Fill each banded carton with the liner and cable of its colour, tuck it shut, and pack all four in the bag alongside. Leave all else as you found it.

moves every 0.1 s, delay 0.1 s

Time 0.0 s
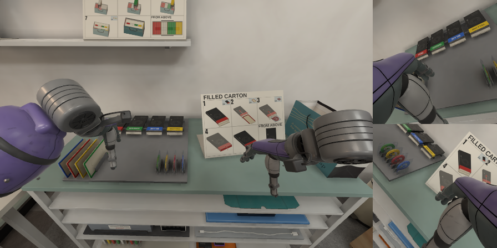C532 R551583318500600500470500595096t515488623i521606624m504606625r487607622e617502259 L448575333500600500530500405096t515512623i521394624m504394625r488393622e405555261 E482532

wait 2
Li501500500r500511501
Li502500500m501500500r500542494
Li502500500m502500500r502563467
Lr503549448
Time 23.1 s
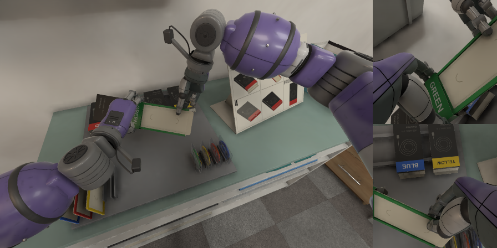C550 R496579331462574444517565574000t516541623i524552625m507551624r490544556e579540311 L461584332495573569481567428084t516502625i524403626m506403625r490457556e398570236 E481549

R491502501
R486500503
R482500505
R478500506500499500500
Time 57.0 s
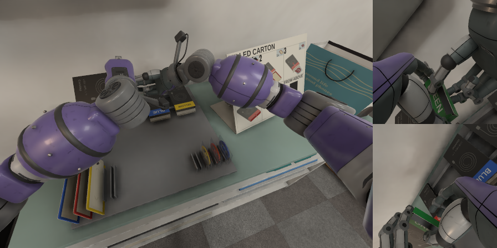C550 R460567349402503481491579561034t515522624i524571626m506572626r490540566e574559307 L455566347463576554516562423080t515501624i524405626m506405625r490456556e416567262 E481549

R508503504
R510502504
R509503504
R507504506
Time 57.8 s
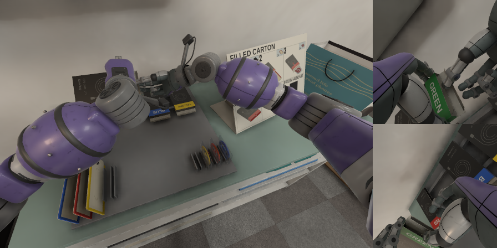C550 R465569352402503481491579561035t515522624i524571626m506572626r490540566e577560305 L455566347463576554516562423080t514501624i524405626m506405625r490456556e416567262 E481549

R504495497
R507497500
R509500502500501499500t500504500i500497500m500497500
R508502502501503495500t501505499m500498499
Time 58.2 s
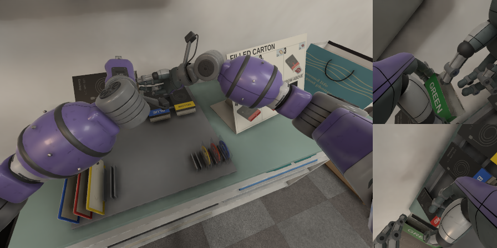C550 R467568352402503481491579561035t515522624i524571626m506572626r490540566e578559305 L455566347463576554516562423080t514501624i524405626m506405625r490456556e416567262 E481549

R506501502502506492500t500505499m500498499r500500498 Lt503469499
R504500502502507491500t500501500m500499500r500500501
R502501502502506493500r500500501
R500501501501504496500
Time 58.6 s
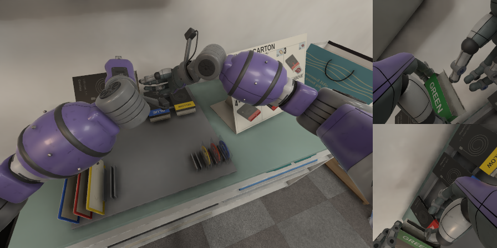C550 R469569353402514490505578563027t515526624i524568626m506569625r490540566e580557305 L455566347463576554516562423080t516501624i524405626m506405625r490456556e416567262 E481549

R500500500t500499500
hold
hold
R499499498
R497497496501499499500
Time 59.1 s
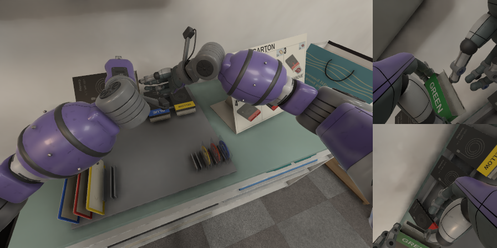C550 R469569353402517492508577563028t515525624i524568626m506569625r490540566e579556306 L455566347463576554516562423080t516501624i524405626m506405625r490456556e416567262 E481549

R493497496
R491498497e494497504
R491500498
R494501499
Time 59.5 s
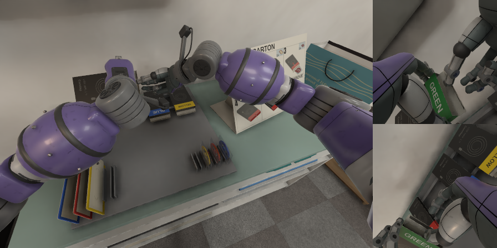C550 R467568352402518491508577564029t515525624i524568626m506569625r490540566e578556307 L455566347463576554516562423080t516501624i524405626m506405625r490456556e416567262 E481549

R497502500
hold
hold
hold
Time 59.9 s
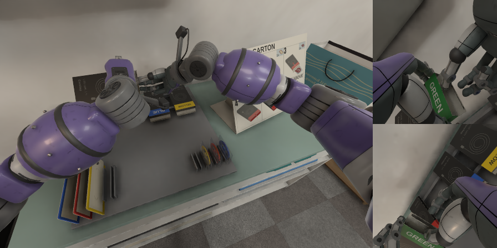C550 R465568351402518491508577564029t515525624i524568626m506569625r490540566e576556307 L455566347463576554516562423080t516501624i524405626m506405625r490456556e416567262 E481549

hold
hold
R499500500
hold
R498500499
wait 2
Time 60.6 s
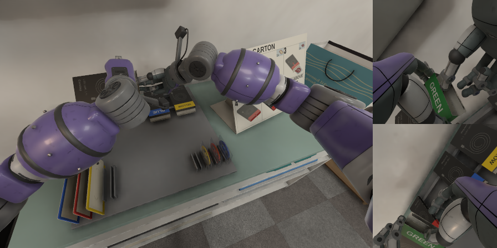C550 R465568351402518491508577564029t515525624i524568626m506569625r490540566e576556307 L455566347463576554516562423080t516501624i524405626m506405625r490456556e416567262 E481549

R499500500
R498500500
hold
R500500500
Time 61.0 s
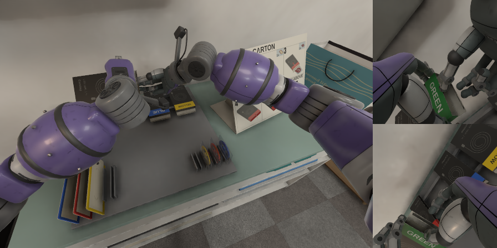C550 R464568351402518491508577564029t515525624i524568626m506569625r490540566e576556308 L455566347463576554516562423080t516501624i524405626m506405625r490456556e416567262 E481549

Lt500469499
hold
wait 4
R499499500
hold
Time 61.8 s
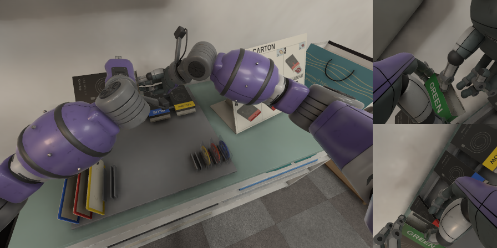C550 R464568351402518491508577564029t515525624i524568626m506569625r490540566e576556308 L455566347463576554516562423080t515501624i524405626m506405625r490456556e416567262 E481549

hold
hold
R502499499500502499500
R503498498500504498500 Lt502469499
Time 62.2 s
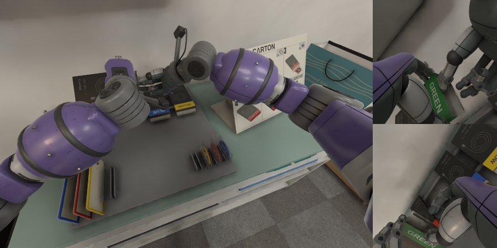C550 R464568351402518491508577564028t515525624i524568626m506569625r490540566e575556308 L455566347463576554516562423080t515501624i524405626m506405625r490456556e416567262 E481549

R501496497501505495500
R497494495501506493500
R491495495501505494500
R487497495
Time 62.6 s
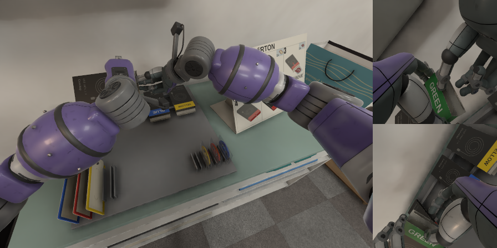C550 R464567350403524499518575563028t515525624i524568626m506569625r490540566e574555309 L455566347463576554516562423080t515501624i524405626m506405625r490456556e416567262 E481549

R490497495500501499500
R496496496
R501495496
R505496498
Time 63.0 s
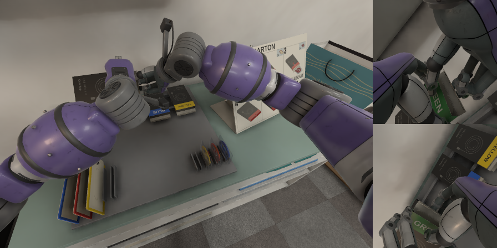C550 R460565348404527501521574563028t515525624i524568626m506569625r490540566e570554310 L455566347463576554516562423080t515501624i524405626m506405625r490456556e416567262 E481549

R507497499
R507497499
R506498500
R505499501t500502500i500496500m500497500 Lt503469499
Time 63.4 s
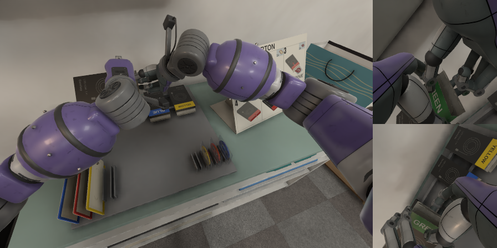C550 R463564347404527501521574563029t515525624i524569626m506569625r490540566e572554310 L455566347463576554516562423080t515501624i524405626m506405625r490456556e416567262 E481549

R506502502t500504500i500494500m500495500
R507504503i500494500m500495500
R508505505499499502500t500504500i500495500m500495500
R508505506499497504500t500503500m500495500
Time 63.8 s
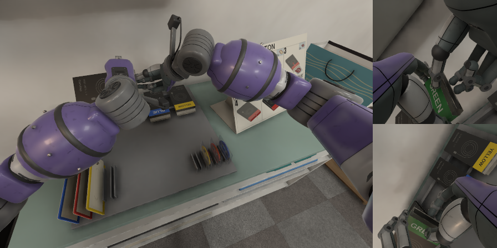C550 R465564348404527501521574563020t515528624i524563626m506564625r490540566e574554309 L455566347463576554516562423080t516501624i524405626m506405625r490456556e416567262 E481549

R506504505499494507500t500503500
R503503503498492509500t500499500i500499500m501500500
R501502502498492509500t500505499i499496499m500497499r500500499e509503495
R501501502499495507500t500501500i500500499m500499500r500499500
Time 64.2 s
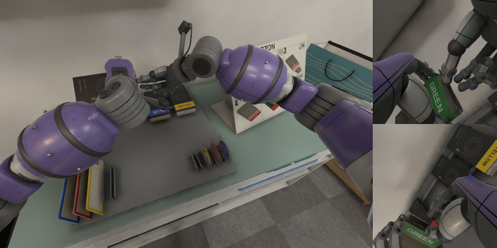C550 R468566350402518493509577563014t515531624i524560626m506560625r490540566e579556307 L455566347463576554516562423080t516501625i524405626m506405625r490456556e416567262 E481549

R501501501499498504500t500503499i500499499m500498499r500500499
Rt501507498i500497499m500497498r500500498
Rt501512496i499494498m500494497r500500497 Lt500469499
Rt501511497r500500497
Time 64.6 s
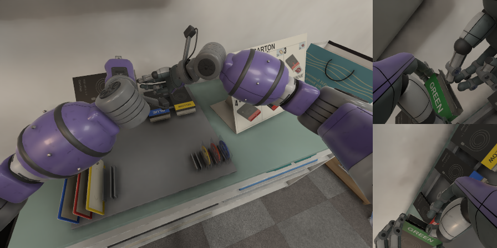C550 R468566350401511488501579562007t515535623i523558624m506558624r490540565e580556306 L455566347463576554516562423080t516501625i524405626m506405625r490456556e416567262 E481549

Rt500504499i500498500m500499500r500500497
R498500500501499500500t499491504i501505502m500506503r500500503
R496500500i501505502
R494500500501499500500
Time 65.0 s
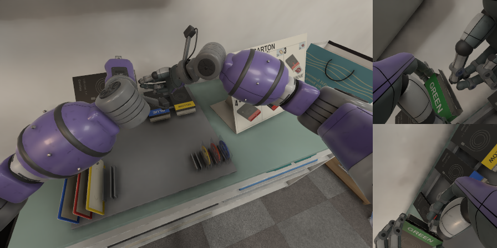C550 R468566350401511488501578562000t516541622i523555624m506555623r490540562e580556306 L455566347463576554516562423080t516501624i524405626m506405625r490456556e416567262 E481549

R492501500t500501500i500498500m500498500
R493502500500499499500t500506500i500495500m500495500
R495502500i500495500
R497501500t500500499i500495500m500495500
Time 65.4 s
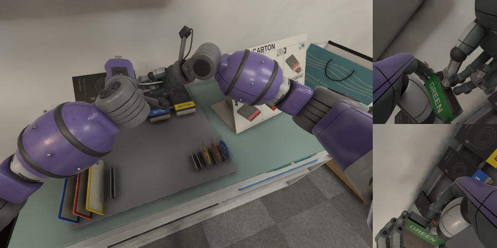C550 R465566350402511486500578563005t515537624i524556625m506557625r490540566e577557307 L455566347463576554516562423080t515501624i524405626m506405625r490456556e416567262 E481549

Rt500502500i500498500m500499500
R499499499t500505498i499499499m500500499r500500499
Rr500500498
R500498498m500499499r500500497
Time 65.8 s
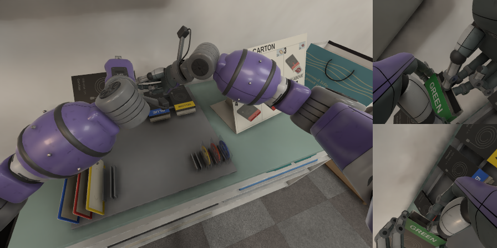C550 R464566350402512486500578563000t515539625i524553626m506554625r490540566e577557307 L455566347463576554516562423080t515501624i524405626m506405625r490456556e416567262 E481549

R500498498t501504499i500498499
R500497498r500501498
R500497498500501499500
R500497498
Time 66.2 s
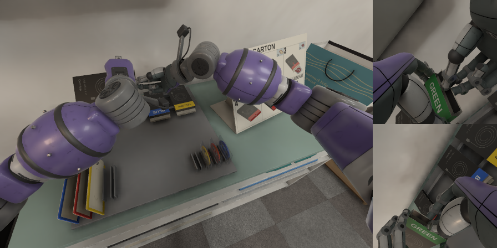C550 R464566349402512486500578563000t515540624i524555625m506555625r490540563e577557307 L455565347463576554516562423080t515501624i524405626m506405625r490456556e416567262 E481549

R500497498501501499500
R500497498501501499500
R500497498
hold
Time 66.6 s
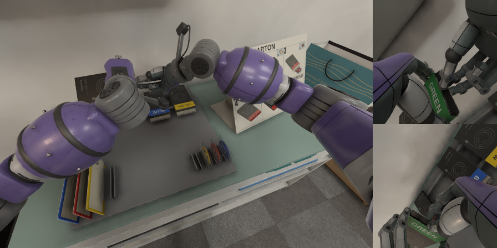C550 R464564348402514488503577563000t515540624i524555625m506556625r490541562e577556307 L455565347463576554516562423080t515501624i524405626m506405625r490456556e416567262 E481549

R500499499500500500500
Lt503469499
hold
Rt500502500
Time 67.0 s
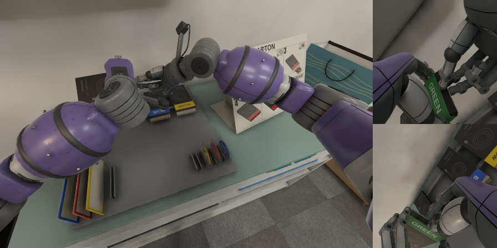C550 R464564348402514488503577563000t515541624i524555625m506556625r490541562e577556307 L455565347463576554516562423080t515501624i524405626m506405625r490456556e416567262 E481549

R499499499500502498500
R499499499501504495500
R498498498501504494500
R498498498501505494500
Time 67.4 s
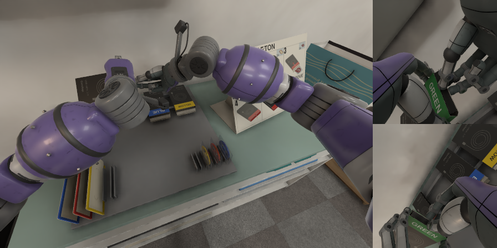C550 R464564348402517491508577564000t515541624i524555625m506556625r490541562e576555308 L455565347463576554516562423080t515501624i524405626m506405625r490456556e416567262 E481549

R498498498501505495500
R498498498502504495500
hold
hold
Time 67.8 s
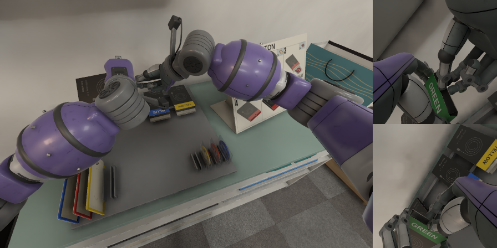C550 R464564348403525498518574564000t515541624i524555625m506556625r490541562e574553309 L455565347463576554516562423080t515501624i524405626m506405625r490456556e416567262 E481549

hold
hold
R498500499
hold
R497499499
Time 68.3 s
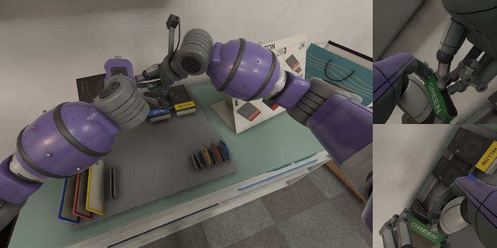C550 R464564348404526499519574564000t515541624i524555625m506556625r490541562e574553309 L455565347463576554516562423080t515501624i524405626m506405625r490456556e416567262 E481549

hold
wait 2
R499500499t500501499
R500499500 Lt505469499
R501499500r500500501
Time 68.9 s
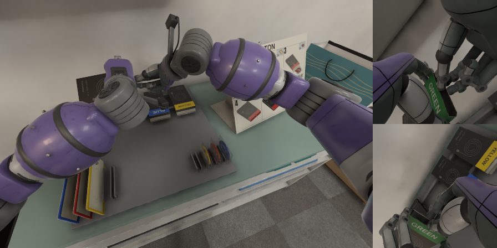C550 R464564348404526499519574564000t515541624i524555625m506556625r490541562e573553310 L455565347463576554516562423080t514501624i523405626m505405625r490456556e416567262 E481549

Rt500501500
R500499498i499498500
R499498498
R499498498
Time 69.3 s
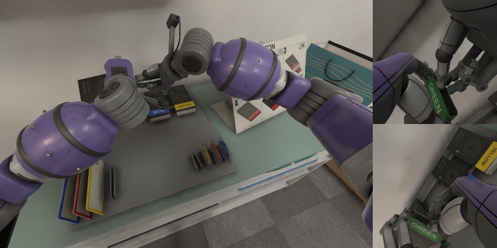C550 R464563348404526499519574564000t515541624i524556626m506556625r490541563e574553309 L455565347463576554516562423080t516501624i523405626m506405625r490456556e416567262 E481549

R498498498m500498499
R498498498t500501500
Lt502469499
hold
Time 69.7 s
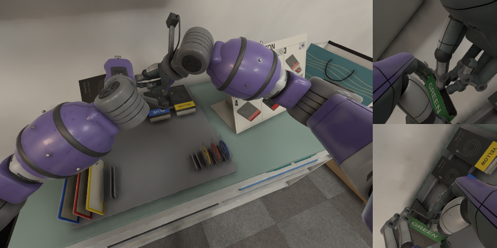C550 R464563347404526499520574564000t515541624i524556626m507557626r490541563e574553309 L455565347463576554516562423081t516501624i523405626m506405625r490456556e416567262 E481549

hold
R499500500t500503499i499496499m499496499
R499501501r500500499
R499502501
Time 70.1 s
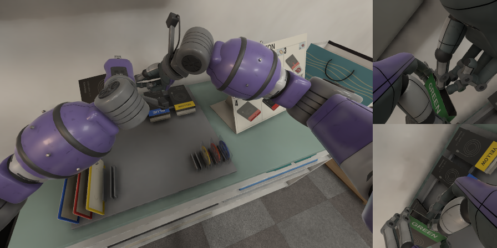C550 R464563347404526499519574564000t515542624i524556626m506556626r490541563e574553309 L455565347463576554516562423080t515501624i523405626m506405625r490456556e416567262 E481549

R499502501r500500498
R499503502e501499500
R499503502e501499500
Re500497501
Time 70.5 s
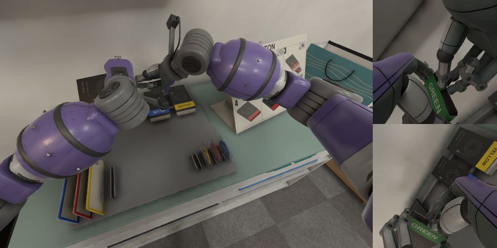C550 R464564348403526499519574565000t515542624i523555626m506555626r490541561e574553309 L455566347463576553516562423080t515501624i524405626m505405625r490456556e416567262 E481549

hold
hold
hold
R501501501t500502499i500499499m500499499
R502501501t499500500i500499500m500499500
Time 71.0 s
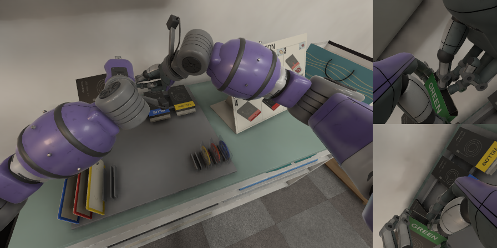C550 R464564348403526499519574565000t515541624i523554626m506555625r490541561e574552310 L455566347463576553516562423080t516501624i524405626m505405625r490456556e416567262 E481549

R502502502t500499500i500501500m500501500 Lt501469499
R501503502t500498500i500502500m500502500
R500504502t500498500i500503500m500503500
R499503502t500498500i500504500m500504500
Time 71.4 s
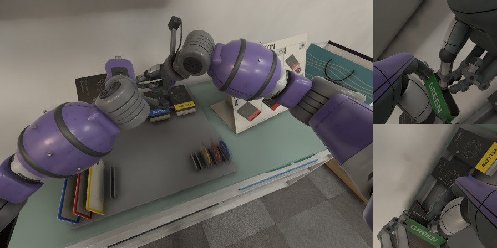C550 R465565349403526499519574565002t514539624i523556626m506556625r490541561e575553309 L455566347463576553516562423080t516501624i524405626m506405625r490456556e416567262 E481549

R499503502t501494500i500506500m500505500r500500502
R499503502t501494500i500504500m500503500r500499504
Rt501494500r500499504
hold
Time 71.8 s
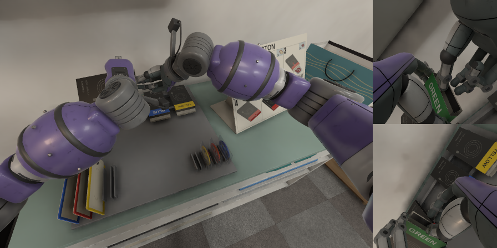C550 R464566350403526498519574565013t515533624i523561626m506561625r490540564e574553309 L455566347463576554516562423080t516501624i524405626m506405625r490456556e416567262 E481549

hold
Rt500501500r500500501
Rt500502500
Rt500503500i500496500m500497500
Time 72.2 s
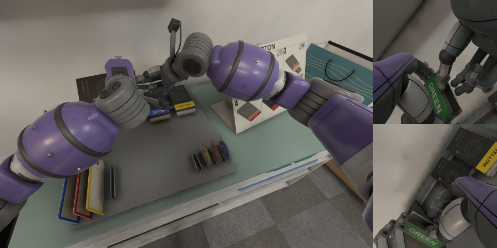C550 R464566350403526498519574565015t515531624i523561626m506561625r490540565e574553309 L455566347463576554516562423080t516501624i524405626m506405625r490456556e416567262 E481549

Rt500503500i500494500m500495500
Rt500501500i500493500
Ri500493500m500495500
Ri500494499m500495500
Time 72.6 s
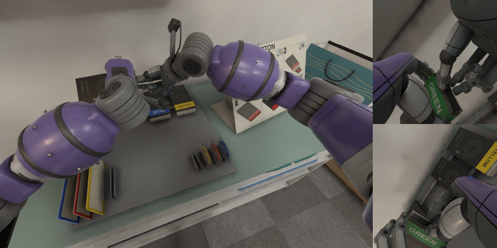C550 R464566350403526498519574565008t515532625i524555626m506556625r490540566e574553309 L455566347463576554516562423080t516501624i524405626m506405625r490456556e416567262 E481549

Ri500496499m500495500
Rt500504499m500501499r500500499
R500498498t500505499i500499499m500501499
R500497497i500498499
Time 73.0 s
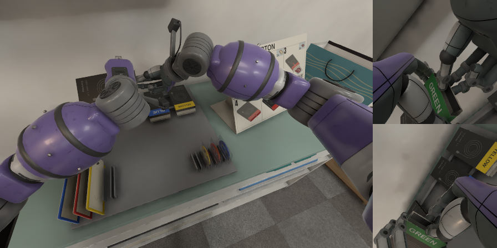C550 R464566350403526498519574564004t515533625i524551626m506552625r490540565e574553309 L455566347463576554516562423080t516501624i524405626m506405625r490456556e416567262 E481549

R500496497r500500499
R499496497
R499496497
R499496497
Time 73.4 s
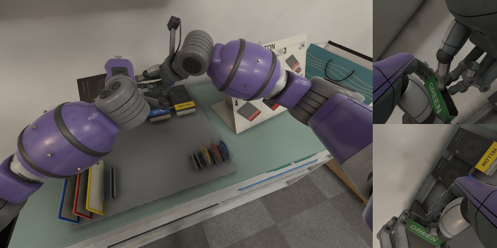C550 R464565348404526499519574564002t515535624i525551625m506553625r490540564e574553309 L455565347463576554516562423080t516501624i524405626m506405625r490456556e416567262 E481549

R500497497i499498500
R500498498i499500500
hold
Rt500501500
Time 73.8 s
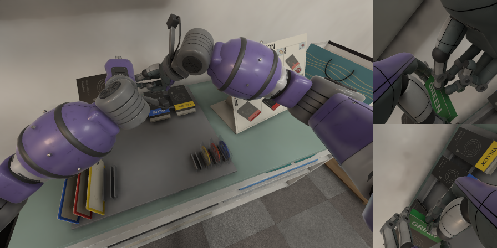C550 R464563347403526499519574565000t515537624i523548625m506553625r490540564e574552310 L455566347463576554516562423080t516501624i524405626m506405625r490456556e416567262 E481549

hold
Lt500469499
hold
hold
hold
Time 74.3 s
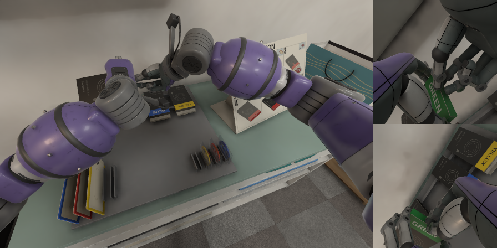C550 R464563347403526499519574565000t515536624i522547624m506553625r490540564e574552310 L455566347463576554516562423080t515501624i524405626m506405625r490456556e416567262 E481549

hold
hold
hold
hold
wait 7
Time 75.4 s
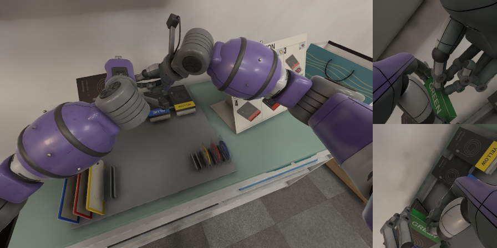C550 R464563347403526499519574564000t515536624i522547624m506553625r490540564e574552310 L455566347463576554516562423080t515501624i524405626m506405625r490456556e416567262 E481549

Lt502469499
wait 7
R501500500i501504501
R502500501499499501500t500497500i502510502m501505501
R502501501499497504500t500492500i502516502m501511501r500500501
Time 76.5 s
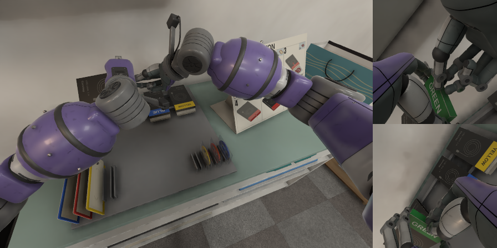C550 R464563347403526498519574564000t515536624i523547625m506553625r490540564e574552310 L455566347463576554516562423080t515501624i524405626m506405625r490456556e416567262 E481549

R502503502499496506500t500491500i501515500m500513500r500500502
R502504503499495507500t500493500i500513499m500509500
R501504503499495507500
R501503502499497506500
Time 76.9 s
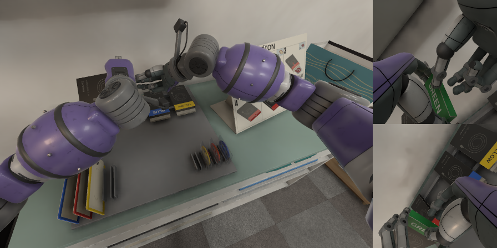C550 R465564348402518492508576564023t515527624i524564625m506566625r490540566e577554308 L455566347463576554516562423080t515501624i524405626m506405625r490456556e416567262 E481549

R500502502499498504500
hold
R500500500500499501500
Lt503469499i498517501
